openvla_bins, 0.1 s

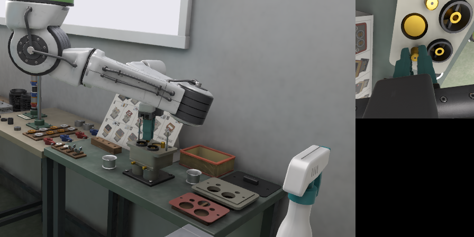R -103 60 1266, -9 97 24, -27 21 -94, 13. Base. Camera 1306, 8 -97 -24

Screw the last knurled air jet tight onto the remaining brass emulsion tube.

128 128 128 128 128 128 76 128 128 128
